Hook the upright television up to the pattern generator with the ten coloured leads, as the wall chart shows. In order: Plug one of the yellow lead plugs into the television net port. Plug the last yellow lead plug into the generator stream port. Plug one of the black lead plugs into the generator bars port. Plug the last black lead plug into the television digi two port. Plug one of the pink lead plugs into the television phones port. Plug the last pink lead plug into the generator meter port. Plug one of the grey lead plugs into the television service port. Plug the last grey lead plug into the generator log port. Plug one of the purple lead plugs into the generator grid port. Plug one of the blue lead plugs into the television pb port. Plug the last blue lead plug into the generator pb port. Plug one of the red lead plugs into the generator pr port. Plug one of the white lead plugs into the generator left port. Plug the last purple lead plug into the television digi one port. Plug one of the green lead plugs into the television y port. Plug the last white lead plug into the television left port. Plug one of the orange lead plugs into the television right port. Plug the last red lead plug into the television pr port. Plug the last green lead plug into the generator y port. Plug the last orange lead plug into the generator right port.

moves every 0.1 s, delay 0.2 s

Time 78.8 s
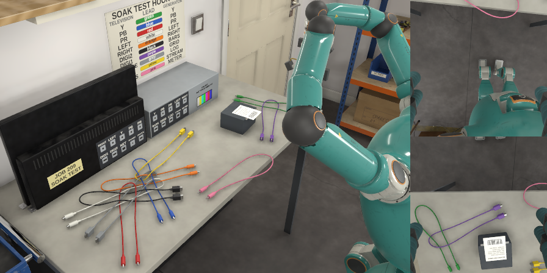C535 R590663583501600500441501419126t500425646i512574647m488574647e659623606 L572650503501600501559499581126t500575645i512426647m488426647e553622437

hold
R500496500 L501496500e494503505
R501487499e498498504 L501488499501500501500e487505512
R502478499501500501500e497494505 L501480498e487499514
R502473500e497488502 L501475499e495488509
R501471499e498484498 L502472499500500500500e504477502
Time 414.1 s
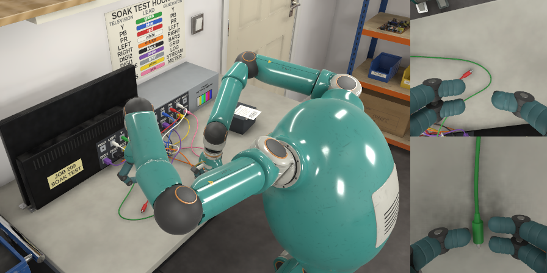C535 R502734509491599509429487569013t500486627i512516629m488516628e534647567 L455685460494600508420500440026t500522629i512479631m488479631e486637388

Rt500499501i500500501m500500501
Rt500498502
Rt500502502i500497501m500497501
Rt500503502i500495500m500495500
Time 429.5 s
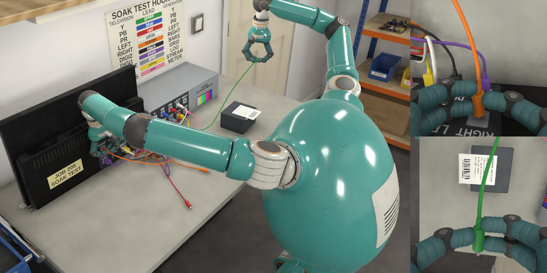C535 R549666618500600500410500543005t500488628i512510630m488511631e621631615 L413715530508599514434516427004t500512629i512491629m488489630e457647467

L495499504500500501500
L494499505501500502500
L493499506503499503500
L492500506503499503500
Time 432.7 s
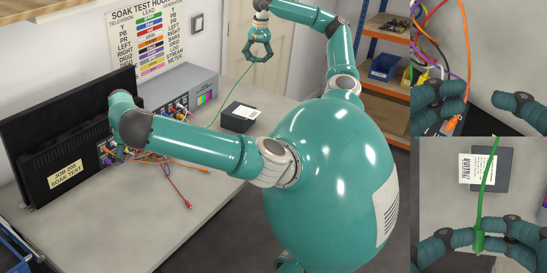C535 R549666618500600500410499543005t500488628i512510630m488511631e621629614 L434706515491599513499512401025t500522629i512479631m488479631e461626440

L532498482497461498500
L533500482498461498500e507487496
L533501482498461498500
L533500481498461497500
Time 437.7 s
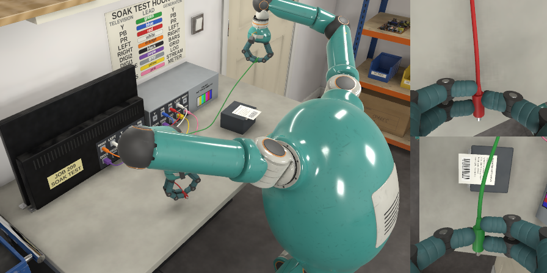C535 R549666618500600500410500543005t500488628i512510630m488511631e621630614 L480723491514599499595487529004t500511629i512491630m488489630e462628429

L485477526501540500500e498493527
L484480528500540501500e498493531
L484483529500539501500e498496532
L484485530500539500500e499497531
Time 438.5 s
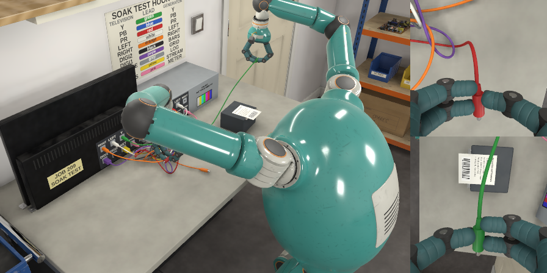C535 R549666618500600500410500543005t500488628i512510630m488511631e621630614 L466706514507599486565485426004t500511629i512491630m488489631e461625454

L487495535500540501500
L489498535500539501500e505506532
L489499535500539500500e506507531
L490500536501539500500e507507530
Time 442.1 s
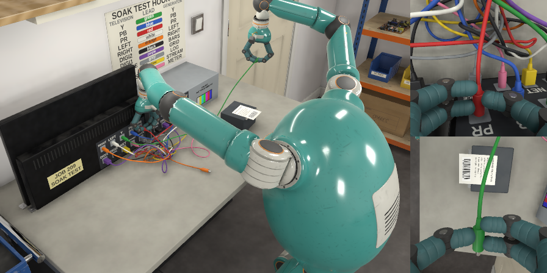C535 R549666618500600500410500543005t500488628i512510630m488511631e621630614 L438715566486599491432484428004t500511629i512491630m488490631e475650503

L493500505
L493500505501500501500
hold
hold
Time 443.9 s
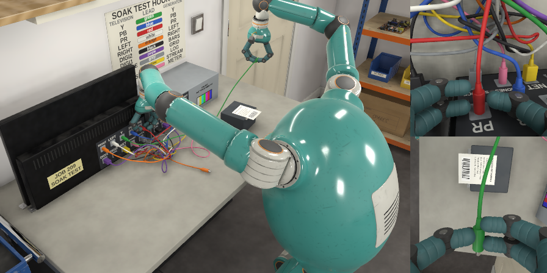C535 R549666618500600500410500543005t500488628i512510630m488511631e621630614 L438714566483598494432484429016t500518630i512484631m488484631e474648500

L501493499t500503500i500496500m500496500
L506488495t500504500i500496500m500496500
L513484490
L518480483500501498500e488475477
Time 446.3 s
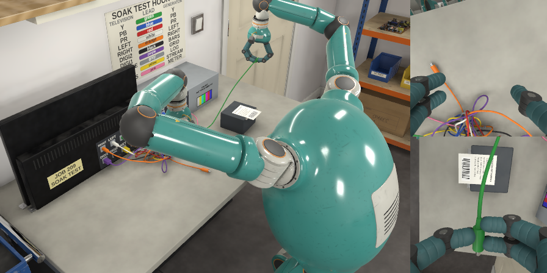C535 R549666618500600500410500543005t500488628i512510630m488511631e620630615 L477692508504600494418500443075t500546646i512454647m488454647e461625440

B534513500
B528511500
L500500499500500499500 B513505500
hold
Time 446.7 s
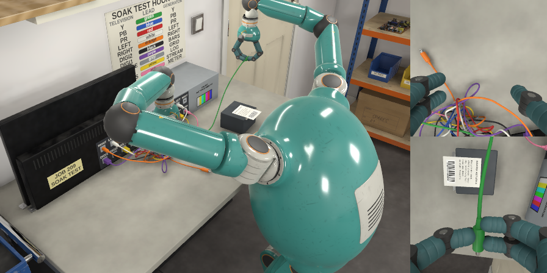C535 R534667623500600500410500543005t500488628i512510630m488511631e608630619 L464693513504600493418500443075t500546646i512454647m488454647e449625444

hold
hold
hold
hold
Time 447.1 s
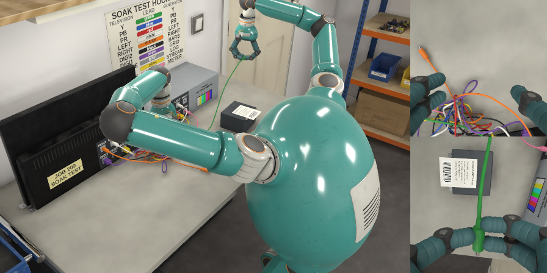C535 R537666623499600500410499543005t500488628i512510630m488511631e608630619 L466692513504600494418500443075t500546646i512454647m488454647e449625444

hold
hold
hold
hold
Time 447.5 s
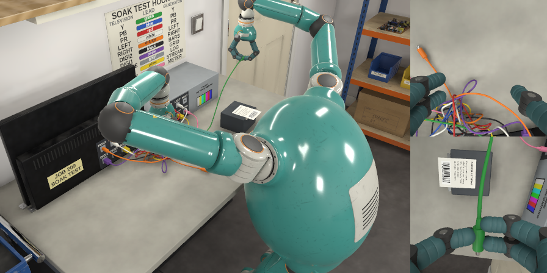C535 R536666623500600500410500543005t500488628i512510630m488511631e608630619 L465692513505600494418500443075t500546646i512454647m488454647e449625444

hold
hold
hold
hold
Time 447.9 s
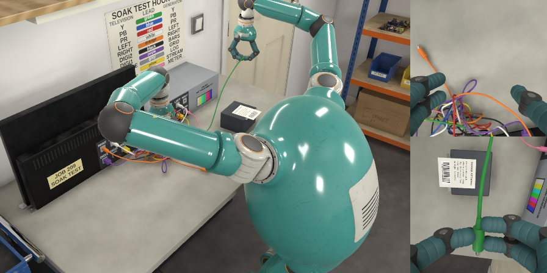C535 R536666623500600500410500543005t500488628i512510630m488511631e608630619 L465692513505600494418500443075t500546646i512454647m488454647e449625444

hold
hold
hold
hold
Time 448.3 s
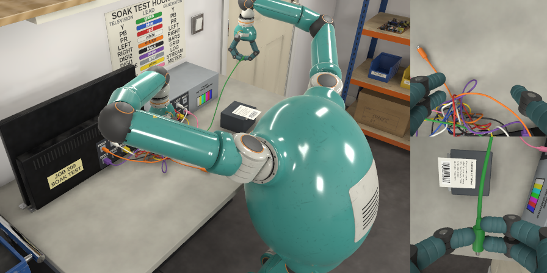C535 R536666623500600500410500543005t500488628i512510630m488511631e608630619 L465692513505600494418500443075t500546646i512454647m488454647e449625444

hold
R493503493500497500500
R486508486500493499500
R479512478499487498500
R474515473499483498500
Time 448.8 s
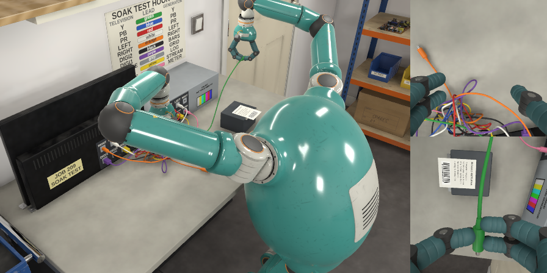C535 R534667621500600500409500540005t500488628i512510630m488511631e605631619 L465692513505600494418500443075t500546646i512454647m488454647e449625444

R468518468499479498500
R463520463499476498500
R459522461499474498500e451504497
R458523461500473497500e447505493
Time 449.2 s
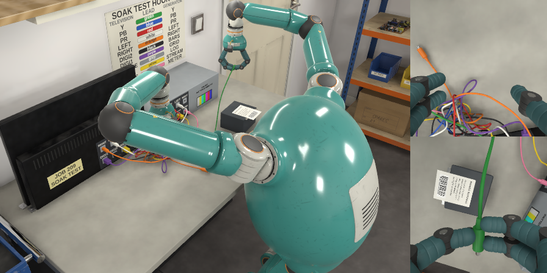C535 R522674609503600499401503514005t500488628i512510630m488511631e590633620 L465692513505600494418500443075t500546646i512454647m488454647e449625444

R455523464500472497500e444508489
R453525466500472497500e443511485
R450525470501472497500e442512479
R450524473501473498500e444515475
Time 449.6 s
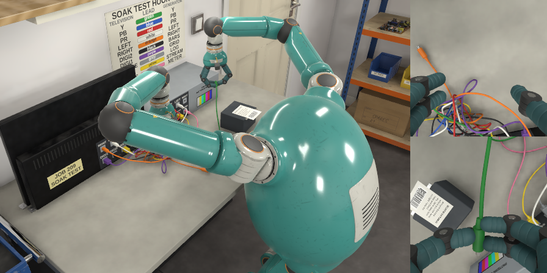C535 R504684592508600501404508474005t500488628i512510630m488511631e566636616 L465692513505600494418500443075t500546646i512454647m488454647e449625444

R449524473501473498500e448514470
R449526475501473498500e449515465
R451526480502474498500e455514463
R455527485502477499500
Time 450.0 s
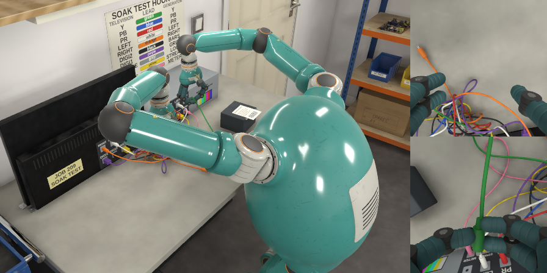C535 R482695580511599506423513438005t500488628i512510630m488511631e543642603 L465692513504600494418500443075t500546646i512454647m488454647e449625444

R462528493502485500500
R471527502501493500500
R479525508501497501500
R485521509
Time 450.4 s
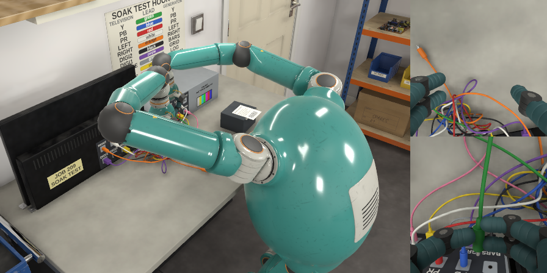C535 R464707575511599511443516419005t500488628i512510630m488511631e529650588 L465692513505600494418500443075t500546646i512454647m488454647e449625444

R492512506
hold
hold
hold
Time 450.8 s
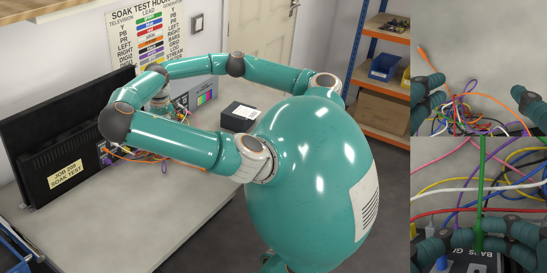C535 R459714577511599512444516418005t500488628i512510630m488511631e527653585 L465692513505600494418500443075t500546646i512454647m488454647e449625444

hold
hold
R500500500
hold
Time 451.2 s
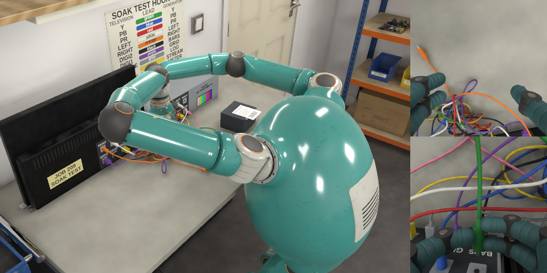C535 R459714577510599512444516418005t500488628i512510630m488511631e527653585 L465692513505600494418500443075t500546646i512454647m488454647e449625444

R499500501
R497501504500499500500
R494501506
R492501508501498501500
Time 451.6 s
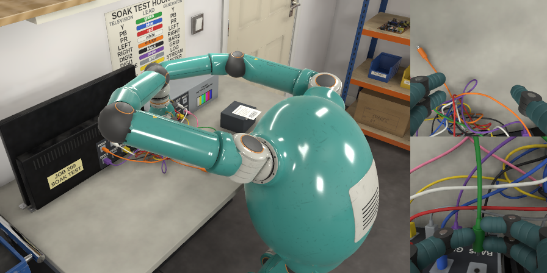C535 R458714578510599512445516418005t500488628i512510630m488511631e526653585 L465692513505600494418500443075t500546646i512454647m488454647e449625444

R492500508
R493500507
R494501504
R496501502
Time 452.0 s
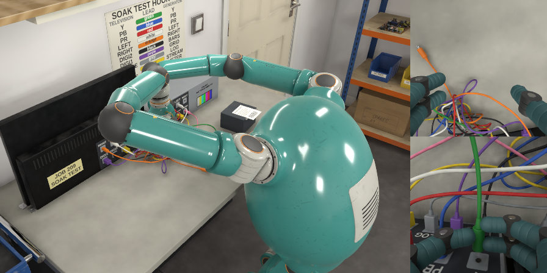C535 R455714581509599513446516417005t500488628i512510630m488511631e525654582 L465692513505600494418500443075t500546646i512454647m488454647e449625444

R497500503
R497500503
R496500503
hold
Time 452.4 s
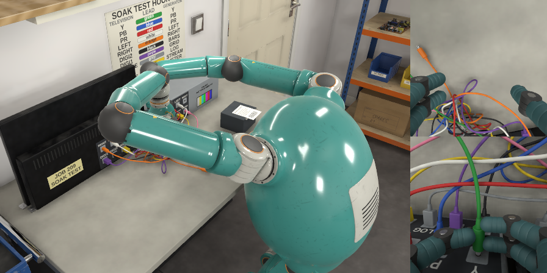C535 R454714582509599513446516417005t500488628i512510630m488511631e523655579 L465692513505600494418500443075t500546646i512454647m488454647e449625444

hold
hold
R498499503t500513493i500488494m500488494
R496499504t500513492m500488493
R495499504
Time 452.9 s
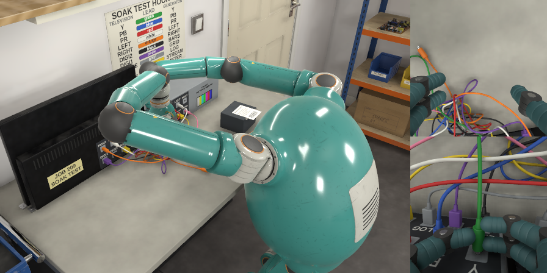C535 R453714583509599513446516417005t500488628i512510631m488511631e523655578 L465692513505600494418500443075t500546646i512454647m488454647e449625444

R495499505
R494499506i500487493m500488493
R493500507
R494500506
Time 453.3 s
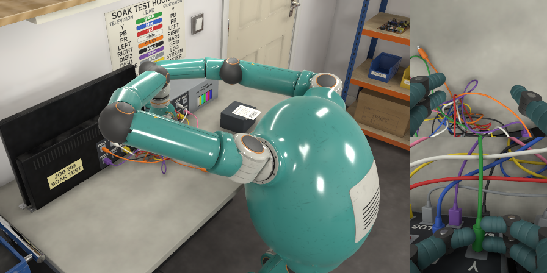C535 R452714583509599513446516417005t500488629i512510631m488510631e521656575 L465692513504600494418500443075t500546646i512454647m488454647e449625444

R495500506
hold
R495500506
hold
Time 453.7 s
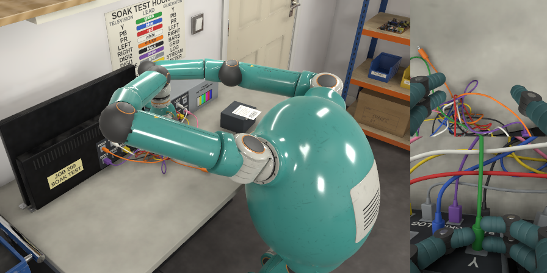C535 R452714583509599513447516417005t500488629i512510631m488510631e521656573 L465692513504600494418500443075t500546646i512454647m488454647e449625444

hold
R497500503 L490500492501505500500
R500500500500500500500 L482499483502510501500
R500500500t500510494i500492494m500492495 L476497475503514502500
R500500500t500503498i500499498m500499498 L474496470504517503500
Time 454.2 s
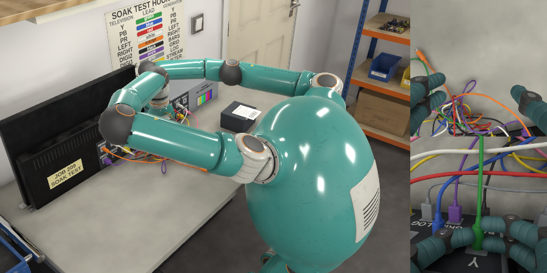C535 R452714583508599513447516417005t500488629i512510631m488510631e522656575 L462691509503600495414500449075t500546646i512454647m488454647e449626439

R500497500t500494500i500507499m500507499 L473496467504519503500
R500493499t500497500i500504499m500504499 L473496467504520502500e514505460
R508491492t500489502i500511500m500511500 L475496470503518502500
R518491485500503500500t500493500i500508500m500507500 L479496475503515502500
